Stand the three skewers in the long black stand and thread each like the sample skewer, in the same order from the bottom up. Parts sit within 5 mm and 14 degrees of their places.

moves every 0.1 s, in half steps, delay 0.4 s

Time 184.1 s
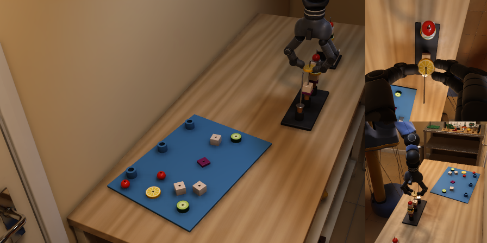C536 R587690569500600500589500454030t500472658i515525660m485523659e618538473

hold
R502494498
hold
hold
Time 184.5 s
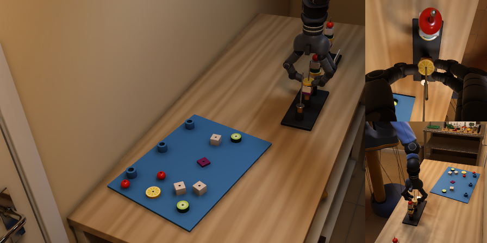C536 R587702569501600500589499454030t500472658i515525660m485523659e617544478

hold
R500498498t500503499i500498500m500498499
R500500498t500499500i500499500m500499500
Rt500498500i500502500m500502500
Rt500497500i500503500m500503500
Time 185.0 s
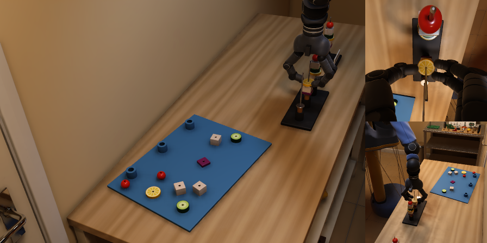C536 R587702568500600500589500454030t500472658i515525660m485523659e617545478

Rt500496500i500505500m500505500
Rt500493501i500508500m500510500
Rt500494500
hold
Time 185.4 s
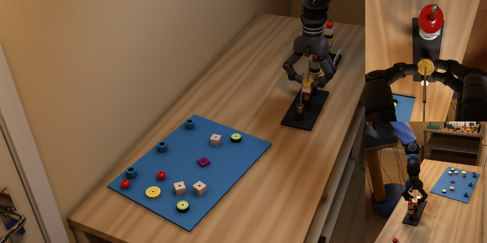C536 R587702568500600500589500454031t500471658i515525660m485523659e617545478

R502494498t500502500i500498500m500499501
R502480498t500502501i500497499m500498500
R502460498t500507499i500492497m500493498
R502430498t500499501i500499500m500499500
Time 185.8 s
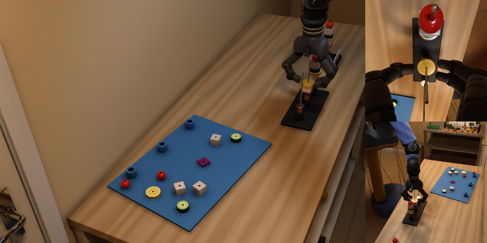C536 R587702568500600500589500454046t500464658i515533660m485533660e617545478

R499408494t500501500i500500501
R491398486
R477410470
R454442448
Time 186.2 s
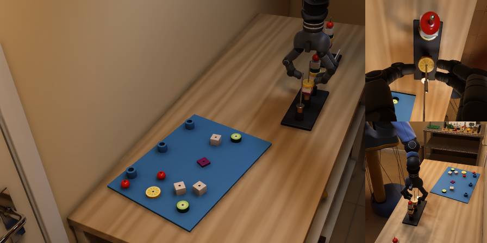C536 R587697569500600500589500454039t500468658i515529659m485530659e617543477

R436478430498500500500
R428498421
R426504422
R428508421
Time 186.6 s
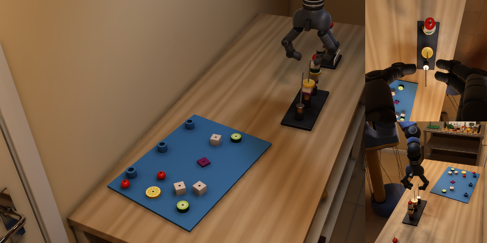C536 R583678564500600501589500454041t500467659i515530660m485531660e617531468

R430514419
R430516419
R428518421
R430520421
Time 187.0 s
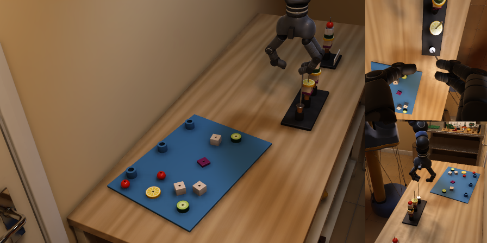C536 R568678548501600501589500454041t500467659i515530660m485531660e615525463

R430520421
R430518421
R430518421
R430518421
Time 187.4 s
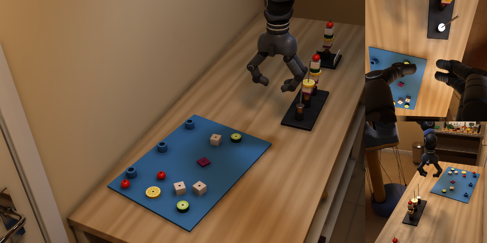C536 R552682532501600500588500453041t500468659i515530660m485531660e611524461

R430518423
R430520423
R430520421
R430518421
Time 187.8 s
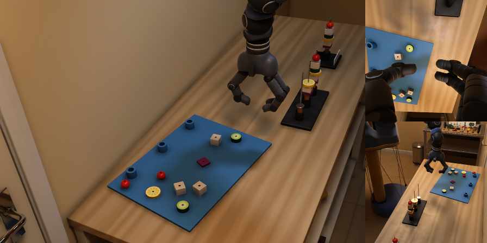C536 R537687515501600500588500453041t500468659i515530660m485531660e606525462

R430518421
R430518421
R430518421e441528513
R430518421e439526509
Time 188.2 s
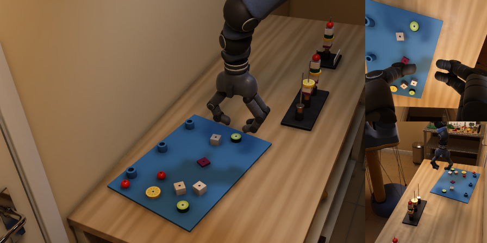C536 R521692499501600500588499453041t500468659i515530660m485531660e599528464

R430520421
R430520421
R432520422
R441524433
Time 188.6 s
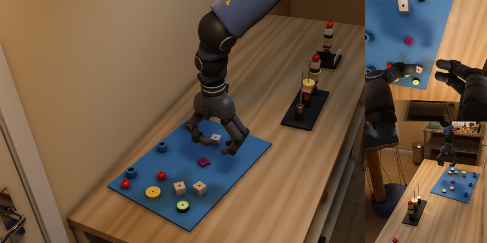C536 R506696483501600500588499453041t500468659i515530660m485531660e588532466

R453532443
R467536458e448534505
R478534472
R489528486
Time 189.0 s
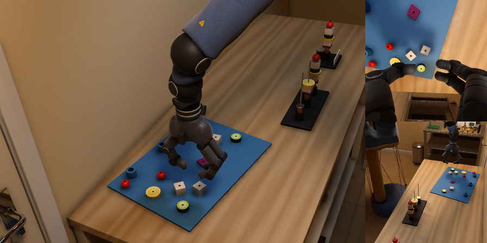C536 R491701466501600500588499453041t500468659i515530660m485531660e574537466

R497524495
R502512498
R502502498500500502500
hold
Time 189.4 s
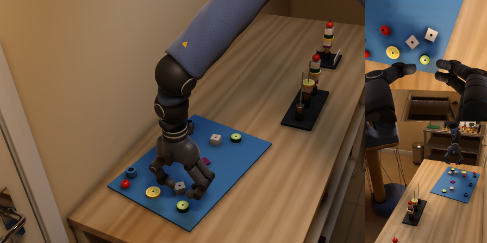C536 R484709459501600500588499453041t500468659i515530660m485531660e562542466

hold
R500514498
R498536500500500502500
R498548500
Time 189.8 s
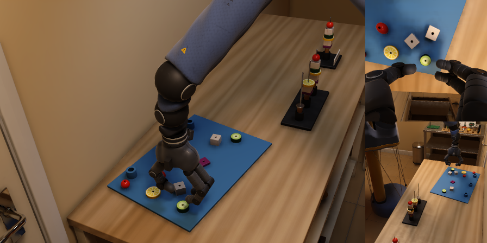C536 R483712459500600500588500453041t500468659i515530660m485531660e560545467

R500546500
R502536500
R503524497
R503508497
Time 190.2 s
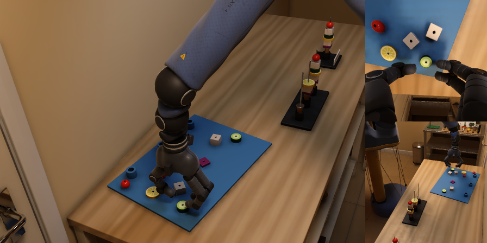C536 R483718459500600500588500453041t500468659i515530660m485531660e559548468

hold
hold
hold
Rt500504500i500496500m500496500
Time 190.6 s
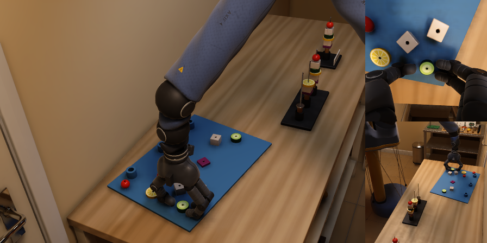C536 R483725459500600500588500453041t500468659i515530660m485531660e555554471

Rt500505500i500495500m500495500
Rt500505500i500495500m500495500
Rt500504500i500495500m500495500
Ri500495500m500495500
Rt500502500i500495500m500495500
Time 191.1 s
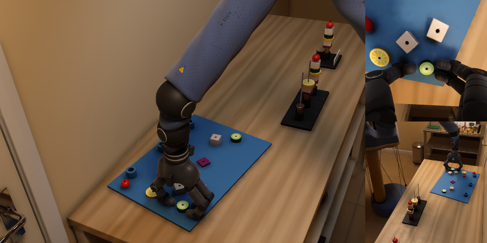C536 R483725459499600500588501453040t500468659i515530660m485530660e555554471

Rt500498500i500500499m500495500
Ri500501499m500495500
Rm500495500
Rm500495500
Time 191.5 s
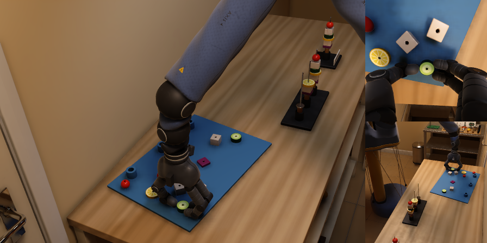C536 R483725459499600500588501453028t500473659i515524660m485524660e555554471

Rm500495500
Rm500495500
Rm500495500
Rm500495500
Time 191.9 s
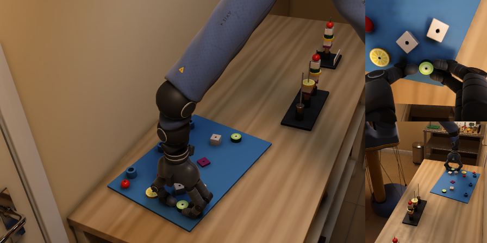C536 R483725459499600500588501453027t500471659i515524660m485519660e555554471

Rm500495500
Rt500503500m500498500
Rt500505499i500498500m500499499
Rt500506499
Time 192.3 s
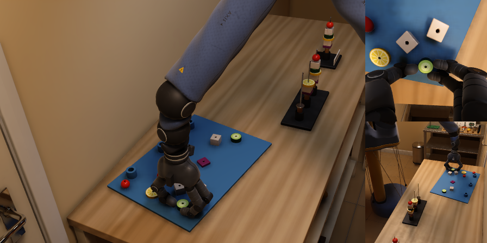C536 R483725459499600500588501453025t500471659i515524660m485513660e555554471

Ri500497500m500499499
Rm500498499
Ri500496499
hold
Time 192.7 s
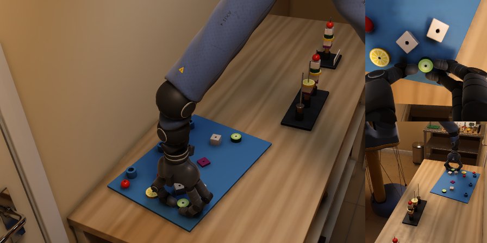C536 R483725459499600500588501453021t500473659i515524660m485509660e555554471

hold
Rt500501499i500498499m500499500
Rt500500499i500501500m500501500
Rt500498500i500502500m500502500
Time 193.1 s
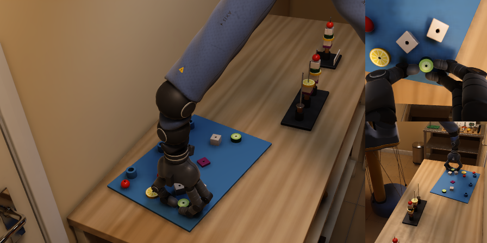C536 R483725459499600500588501453019t500475659i515523660m485509660e555554471

Rt500497500i500503500m500503500
Rt500496500i500504500m500504500
Rt500493500i500508500m500512500
Rm500519500
Rt500497500i500503500
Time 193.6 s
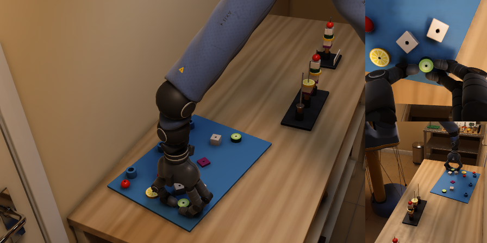C536 R483725459499600500588501453021t500474659i515525660m485510660e555554471

Ri500499500
Rt500501500
hold
hold
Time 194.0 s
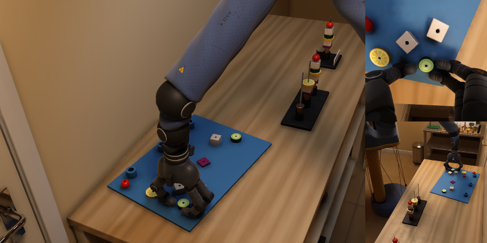C536 R483725459499600500588501453036t500468659i515531660m485520660e555554471

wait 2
R502480498
R502462498e511482496
R502452498e514474491
R503452497e514476491
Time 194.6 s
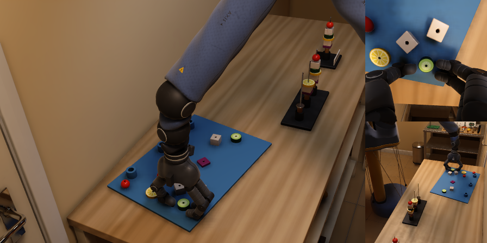C536 R483725459499600500588501453040t500468659i515530660m485530660e555554471

R502458500e510480492
R502466500500500498500
R502480498
hold
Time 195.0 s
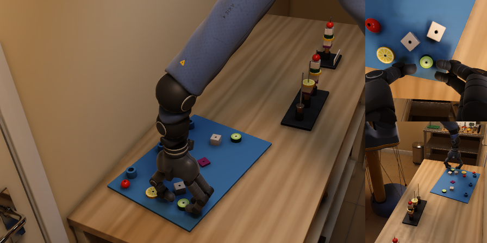C536 R483720459499600500588501453040t500468659i515530660m485530660e558550469

hold
hold
hold
hold
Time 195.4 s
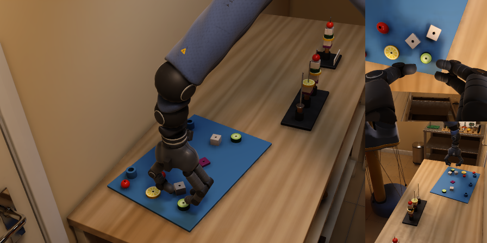C536 R483713459500600500588500453040t500468659i515530660m485531660e560545467

R504496499
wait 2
R502496498
hold
R502506502
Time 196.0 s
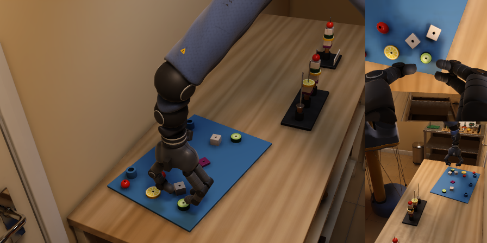C536 R483713459500600500588500453040t500468659i515530660m485531660e560545467

R506524507
R506538509
R504546507
R502540502
R504530499
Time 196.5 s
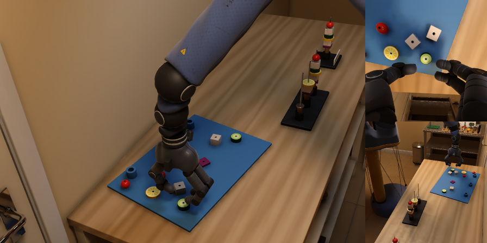C536 R483714459500600500588500453040t500468659i515530660m485531660e560546468

R503514497500500502500
R503504497
hold
hold
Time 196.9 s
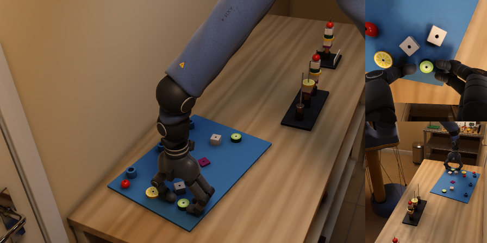C536 R483723461500600500588500453040t500468659i515530660m485531660e557552471

Rt500506500i500495500m500495501
hold
Ri500495500m500495500
Rt500503500i500495500m500494500
Ri500495500m500494500
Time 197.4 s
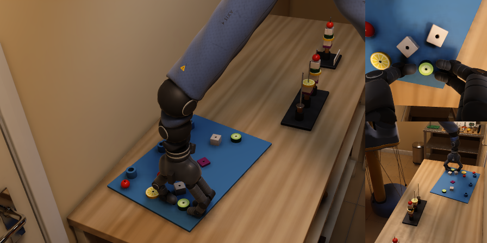C536 R484725461500600500588500453040t500468659i515530660m485531660e556554472

Rt500502500i500495500m500495500
Rt500497500i500500499m500494500
Rt500500499i500499499m500499499
Rt500503498i500498498m500499498
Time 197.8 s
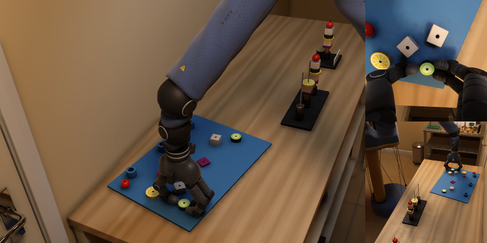C536 R484725461500600500588500453029t500474659i515525660m485525660e556554472

Rt500503498i500498499m500501499
Rt500503499i500497500
Rm500499500
Ri500497499
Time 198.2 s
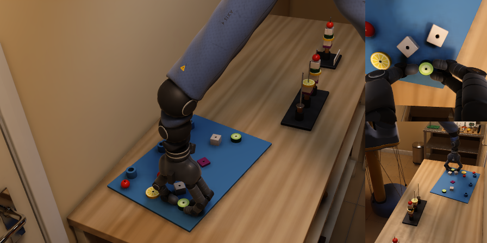C536 R484725461500600500588500453027t500472659i515523660m485520661e556554472

Rm500498500
hold
R502494498i500497499
R502490498
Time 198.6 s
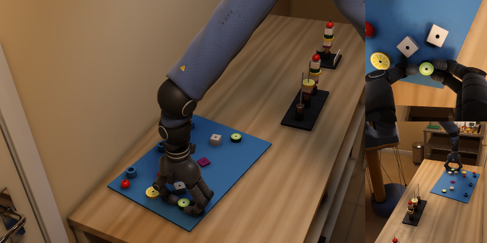C536 R484725461500600500588500453025t500474658i515523661m485521660e556554472

R502484500t500503499
R504478499
R503470497
R502462498e506480491
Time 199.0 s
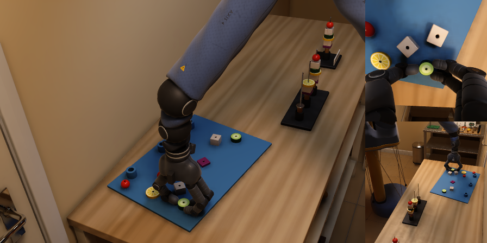C536 R483725461500600500588500453025t500474658i515522660m485520660e556554471

R507452503
R515444511
R533444530i500496498m500498499
R552454554
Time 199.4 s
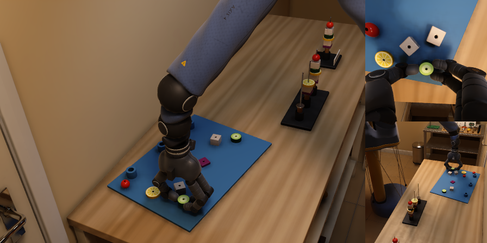C536 R484721461499600500588500453025t500474658i515522660m485520660e558552471

R568462569e565476507
R573466574t500503499e562474501
R575466572
R575466572
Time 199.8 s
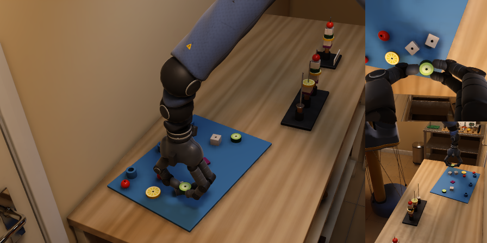C536 R485712463499600500588501453024t500475658i515522660m485520660e566544469

R573466574
R573466574
R573466572e539478490
R573466572
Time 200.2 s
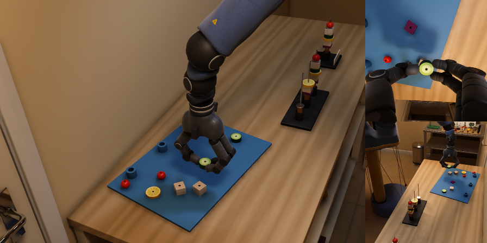C536 R501704479499600499588501453024t500475658i515522660m485520660e581537469

R573466572
R573466572
R575466574
R575466574
